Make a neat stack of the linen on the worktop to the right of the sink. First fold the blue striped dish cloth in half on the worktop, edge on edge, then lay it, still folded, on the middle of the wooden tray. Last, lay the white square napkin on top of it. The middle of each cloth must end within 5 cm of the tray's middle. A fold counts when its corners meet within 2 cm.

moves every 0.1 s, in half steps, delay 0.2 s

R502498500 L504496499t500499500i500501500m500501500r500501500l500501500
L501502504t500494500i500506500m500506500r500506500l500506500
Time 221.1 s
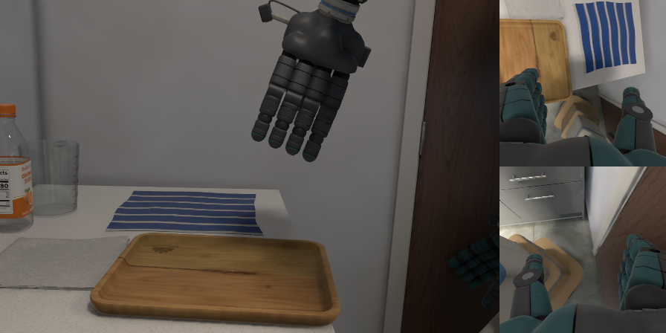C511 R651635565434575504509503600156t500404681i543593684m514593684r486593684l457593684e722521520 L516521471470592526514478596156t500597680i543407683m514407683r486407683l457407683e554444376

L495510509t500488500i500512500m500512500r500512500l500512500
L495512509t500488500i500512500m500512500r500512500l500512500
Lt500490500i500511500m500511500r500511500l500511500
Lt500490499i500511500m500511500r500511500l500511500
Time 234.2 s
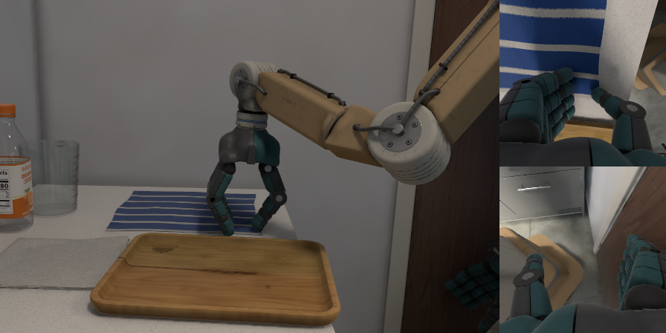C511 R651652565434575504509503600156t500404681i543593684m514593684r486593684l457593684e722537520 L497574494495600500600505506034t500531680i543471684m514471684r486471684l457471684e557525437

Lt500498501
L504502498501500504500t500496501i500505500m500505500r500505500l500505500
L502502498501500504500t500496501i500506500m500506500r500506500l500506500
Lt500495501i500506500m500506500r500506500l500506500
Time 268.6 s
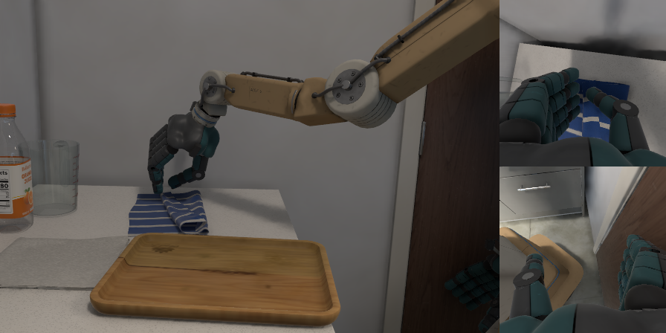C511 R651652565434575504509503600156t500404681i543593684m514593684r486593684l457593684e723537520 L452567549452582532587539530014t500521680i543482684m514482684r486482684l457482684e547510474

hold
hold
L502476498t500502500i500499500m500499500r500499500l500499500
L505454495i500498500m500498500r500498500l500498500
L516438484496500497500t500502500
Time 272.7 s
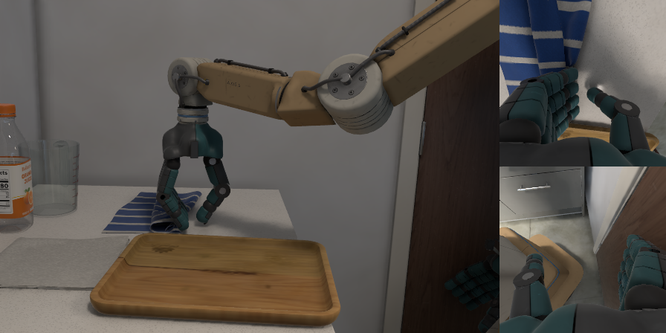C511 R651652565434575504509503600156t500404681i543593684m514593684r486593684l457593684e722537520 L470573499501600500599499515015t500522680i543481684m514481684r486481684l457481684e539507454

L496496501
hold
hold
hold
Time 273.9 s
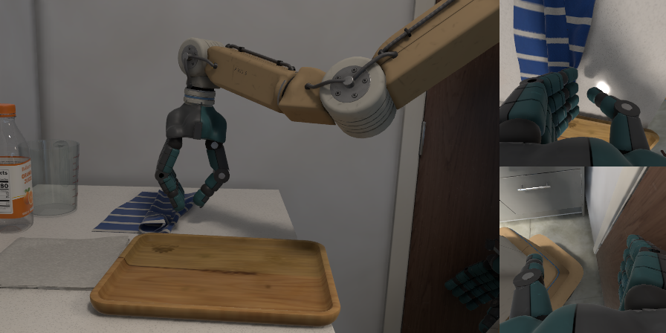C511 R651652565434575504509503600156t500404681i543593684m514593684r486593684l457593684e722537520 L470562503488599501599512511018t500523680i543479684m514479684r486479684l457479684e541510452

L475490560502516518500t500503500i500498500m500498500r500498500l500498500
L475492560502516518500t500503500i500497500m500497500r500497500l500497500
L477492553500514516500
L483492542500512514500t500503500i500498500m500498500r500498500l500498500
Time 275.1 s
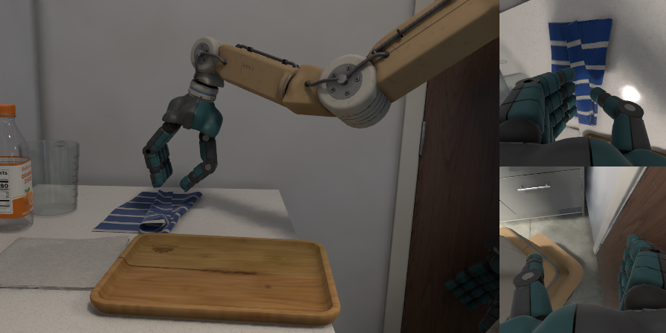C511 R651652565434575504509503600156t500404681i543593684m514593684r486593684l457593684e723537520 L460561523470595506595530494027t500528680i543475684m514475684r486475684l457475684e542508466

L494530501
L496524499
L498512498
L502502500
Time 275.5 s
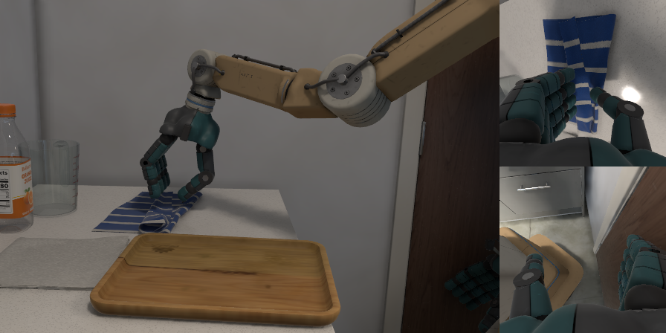C511 R651652565434575504509503600156t500404681i543593684m514593684r486593684l457593684e722537520 L458568523471595506595530494027t500528680i543475684m514475684r486475684l457475684e542508467

hold
hold
hold
L502498500
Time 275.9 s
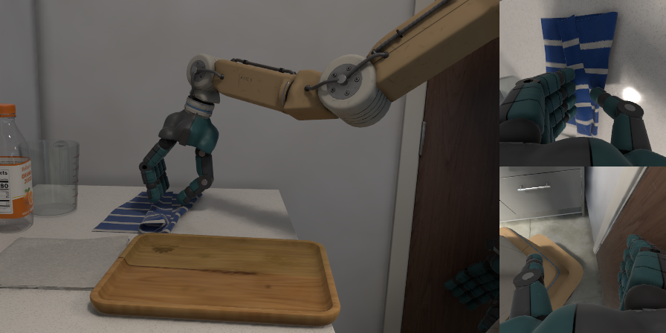C511 R651652565434575504509503600156t500404681i543593684m514593684r486593684l457593684e723537520 L458569523470595506595530494027t500528680i543475684m514475684r486475684l457475684e543508467

L502502500
L502504500
L504506498
L504506499
L504506499
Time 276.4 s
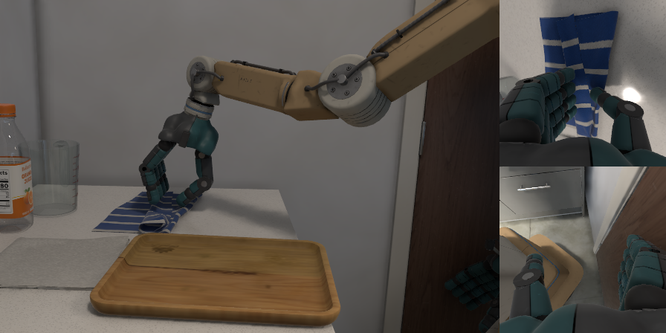C511 R651652565434575504509503600156t500404681i543593684m514593684r486593684l457593684e722537520 L458570523470595506595530494027t500528680i543475684m514475684r486475684l457475684e543508468

L502504500
L502506500
L504496499
hold
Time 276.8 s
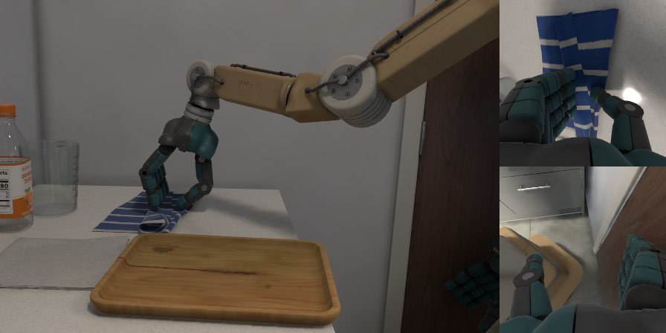C511 R651652565434575504509503600156t500404681i543593684m514593684r486593684l457593684e722537520 L458572523470595506595530494027t500528680i543475684m514475684r486475684l457475684e543508468

L502496498
hold
hold
hold
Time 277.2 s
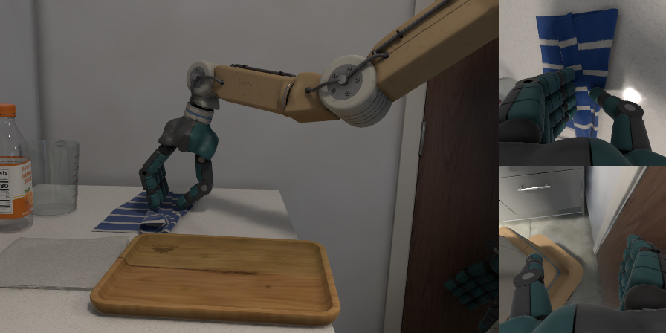C511 R651652566434575504509503600156t500404681i543593684m514593684r486593684l457593684e722537520 L458572523470595506595530494027t500528680i543475684m514475684r486475684l457475684e543508468

L516498498
L532500498
L548500500
L558500499
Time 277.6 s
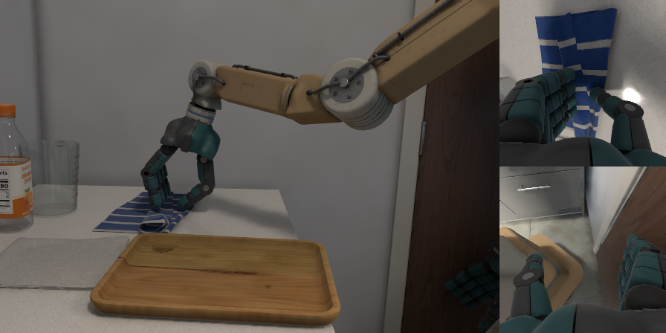C511 R651652565434575504509503600156t500404681i543593684m514593684r486593684l457593684e722537520 L461572523470595507595530494027t500528680i543475684m514475684r486475684l457475684e545511466

L564500498t500502501
L564500500500500500500
L564500500
L564500498
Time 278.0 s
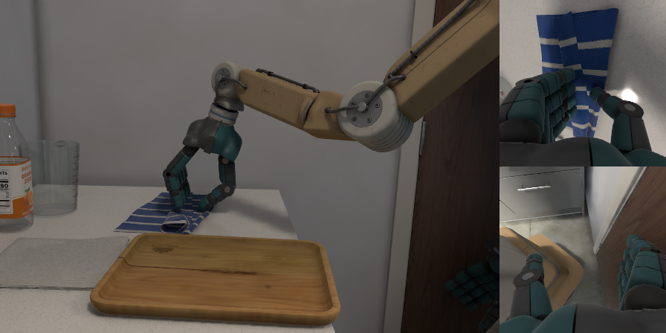C511 R651652565434575504509503600156t500404681i543593684m514593684r486593684l457593684e722537520 L474572523469595507595531494027t500528680i543475684m514475684r486475684l457475684e553520462

L564500500
L561500500
L548500500t500502501
L532502498
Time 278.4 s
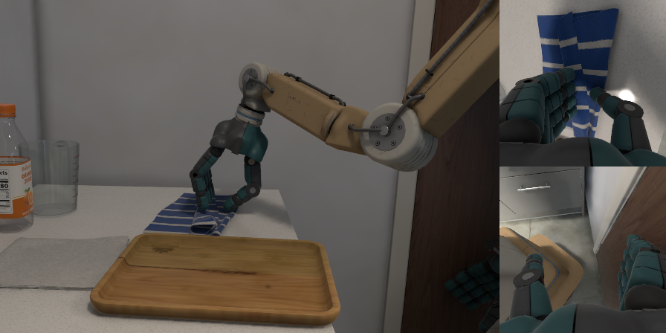C511 R651652565434575504509503600156t500404681i543593684m514593684r486593684l457593684e722537520 L487572523469595507595531494027t500528680i543475684m514475684r486475684l457475684e562527459

L516502498t500503501
Lt500503500
L504500498
hold
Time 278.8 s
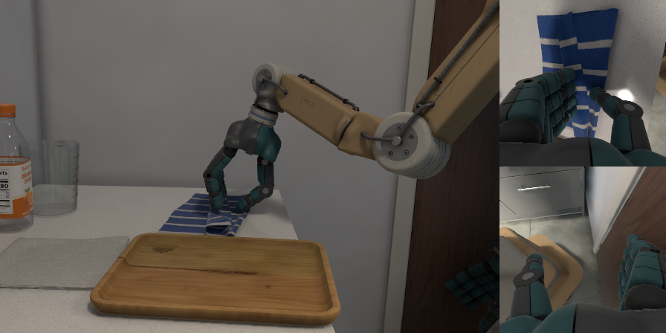C511 R651652566434575504509503600156t500404681i543593684m514593684r486593684l457593684e722537520 L491572523469595507595531494027t500528680i543475684m514475684r486475684l457475684e565529459

hold
L506500499500500512500
L510498499501500524500t500499501i500503500m500503500r500503500l500503500
L514498498502500530500t500499500i500501500m500501500r500501500l500501500
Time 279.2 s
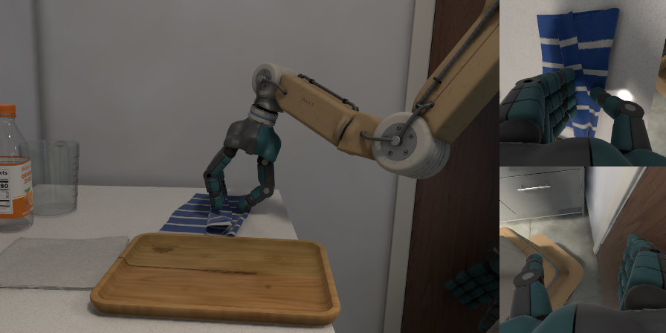C511 R651652565434575504509503600156t500404681i543593684m514593684r486593684l457593684e722537520 L491572523466594507594534494028t500528680i543475684m514475684r486475684l457475684e567530459

L514498498504498530500t500496499i500502499m500502499r500502499l500502499
L512500496502498518500t500497500i500504500m500504500r500504500l500504500
L506502497t500496501i500505500m500505500r500505500l500505500
L500502500499498490500t500497501
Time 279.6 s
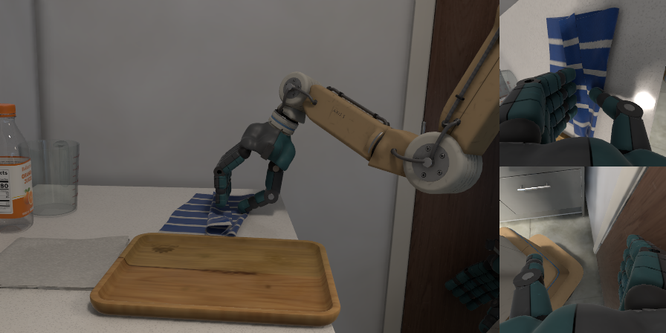C511 R651652565434575504509503600156t500404681i543593684m514593684r486593684l457593684e722537520 L494571522450586508586550495022t500525679i543478683m514478683r486478683l457478683e580536458

L498504500497498478500t500497501i500503500m500503500r500503500l500503500
L496504499496500470500t500499500
L496504499495500464500t500500501
L494504499495498464500
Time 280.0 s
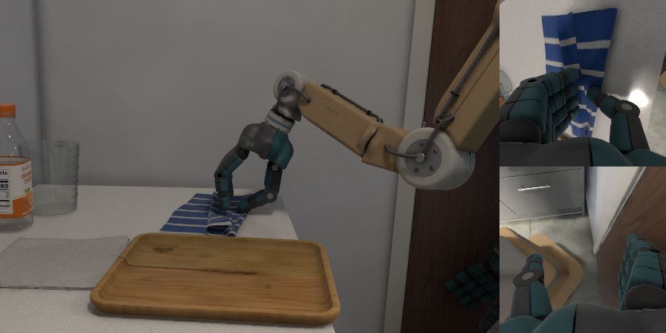C511 R651652566434575504509503600156t500404681i543593684m514593684r486593684l457593684e722537520 L493572523462592506592538495012t500520680i543482683m514482683r486482683l457482683e571532460

L494502499495498464500
L496502499496500466500
L498502498496500472500t500504502
L499502496497498478500
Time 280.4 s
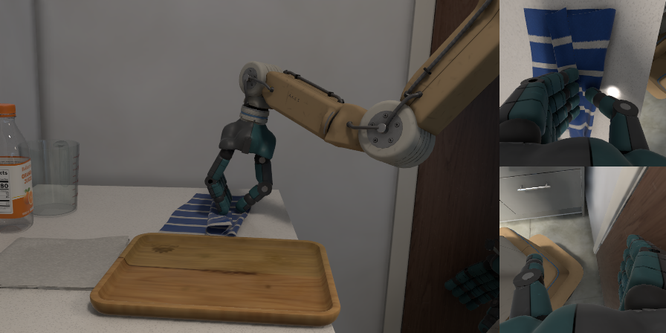C511 R651652566434575504509503600156t500404681i543593684m514593684r486593684l457593684e722537520 L492573523488599502599512495010t500518679i543482683m514482683r486482683l457482683e557522463

L502500498498498486500t500505502
L502500498499500494500
L504500498500500498500
L504500498t500504501
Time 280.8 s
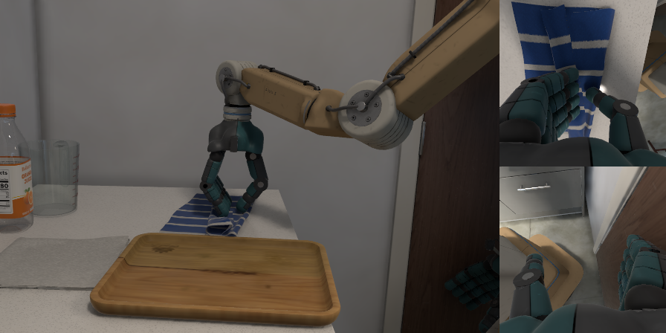C511 R651652565434575504509503600156t500404681i543593684m514593684r486593684l457593684e722537520 L492574523500600500600500495012t500520680i543482683m514482683r486482683l457482683e551517466

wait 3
L502502500t500506500i500497500m500497500r500497500l500497500
L500504500i500496500m500496500r500496500l500496500
L498504498i500495500m500495500r500495500l500495500
L498502498t500509501i500493501m500493501r500493501l500493501
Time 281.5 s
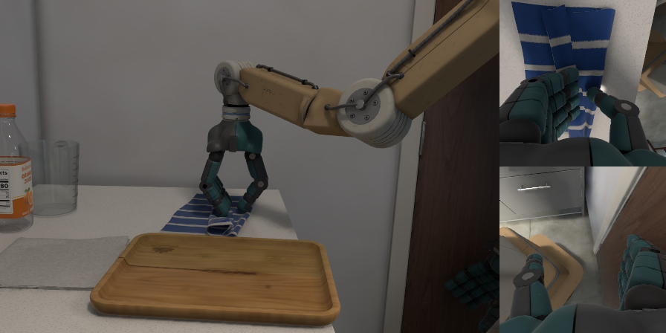C511 R651652565434575504509503600156t500404681i543593684m514593684r486593684l457593684e722537520 L492574523501600500600499496016t500523680i543481683m514481683r486481683l457481683e551517466

L496502499i500493501m500493501r500493501l500493501
L496502499t500511501i500491501m500491501r500491501l500491501
L496504499
L496504499t500512500i500490500m500490500r500490500l500490500
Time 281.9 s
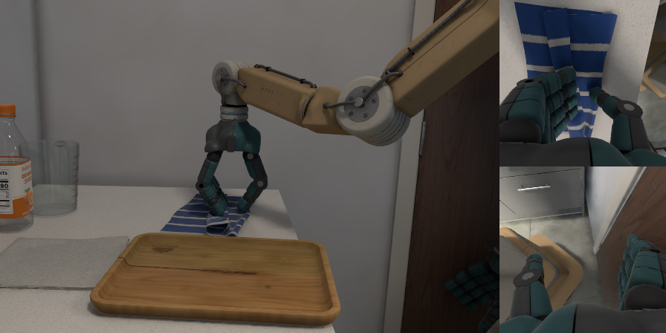C511 R651652566434575504509503600156t500404681i543593684m514593684r486593684l457593684e722537520 L490574523500600500600500496027t500528680i543475683m514475683r486475683l457475683e550516467

L496502499
L496502499t500512500i500490500m500490500r500490500l500490500
L496502499t500512500i500491500m500491500r500491500l500491500
L498502498t500512500i500492500m500492500r500492500l500492500
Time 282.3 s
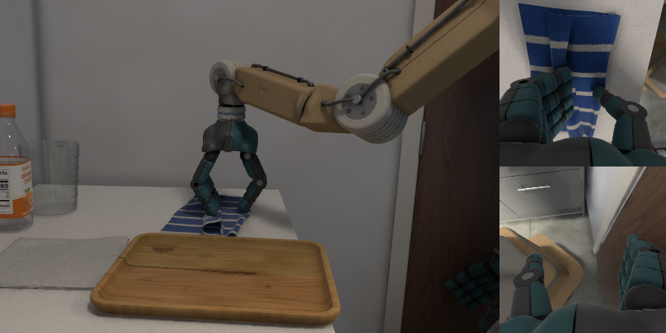C511 R651652566434575504509503600156t500404681i543593684m514593684r486593684l457593684e722537520 L489574523500600500600500496043t500536680i543467683m514467683r486467683l457467683e549515467

L498504498t500512500i500491500m500491500r500491500l500491500
L496504499t500510500m500494500l500496500
L496502499i500494500r500494500l500497500
L496502499t500500501i500501500m500501500r500501500l500502500
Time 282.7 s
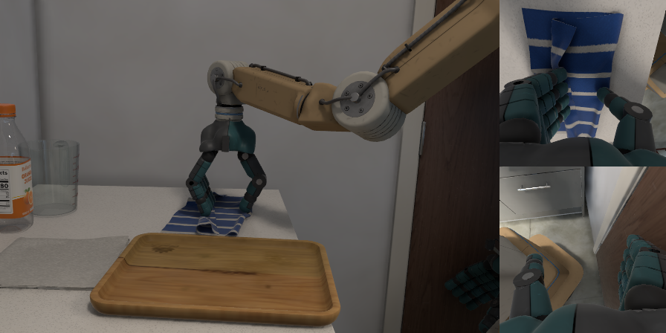C511 R651652565434575504509503600156t500404681i543593684m514593684r486593684l457593684e722537520 L487574523500600500600500496060t500544680i543458683m514458683r486458683l457458683e548514468

L496502497t500498500i500500501m500500501r500500501l500500501
L496502497t500498500
L496502499t500502500i500497500m500497500r500497500l500497500
L496504499t500504500i500496500m500496500r500496500l500496500
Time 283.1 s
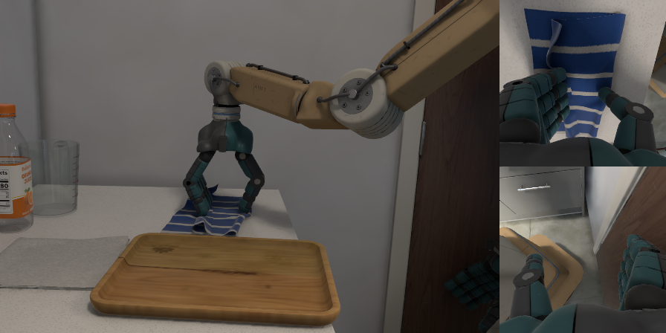C511 R651652565434575504509503600156t500404681i543593684m514593684r486593684l457593684e722537520 L486574523500600500600500495060t500545680i543459683m514459683r486459683l457459683e548513468

L494504497t500503500i500497500m500497500r500497500l500497500
L494502497t500507500i500493500m500494500r500493500l500493500
L494502497t500505500i500495500m500497500r500495500l500495500
L494502499t500511500i500489500m500493500r500490500l500489500
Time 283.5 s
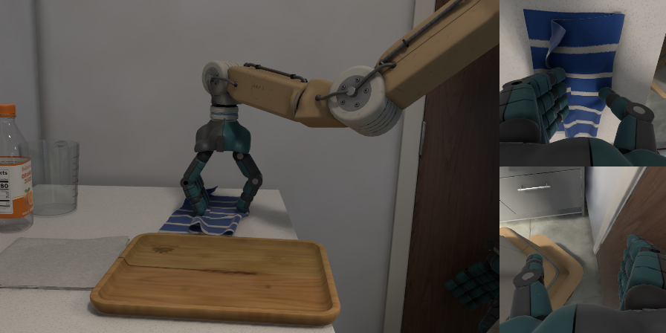C511 R651652566434575504509503600156t500404681i543593684m514593684r486593684l457593684e722537520 L485574523500600500600500496064t500546680i543457683m514457683r486457683l457457683e547512469

L496502499t500507501i500494501m500498501r500494501l500494501
L496502499t500513501i500489501m500493501r500492501l500489501
L496502499t500509500i500493500m500498500r500498500l500495500
L498504498t500514500i500488500m500494500r500494500l500493500
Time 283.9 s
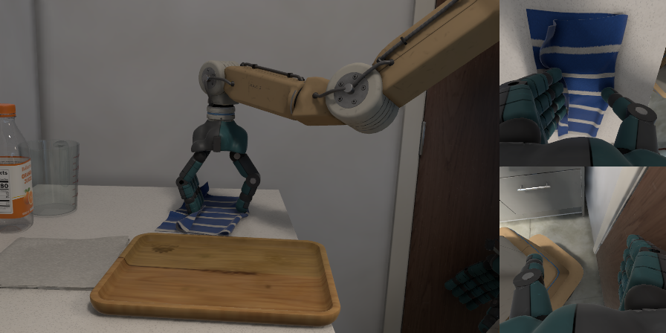C511 R651652566434575504509503600156t500404681i543593684m514593684r486593684l457593684e722537520 L483574523500600500600500496077t500553680i543450684m514450684r486450684l457450684e546511469

L498502498t500510500i500494500m500498500r500498500l500498500
L498502498t500514500i500493500m500495500r500494500l500494500
L496502499t500510500m500496500
L494502499t500511499i500490500m500492500r500491500l500491500
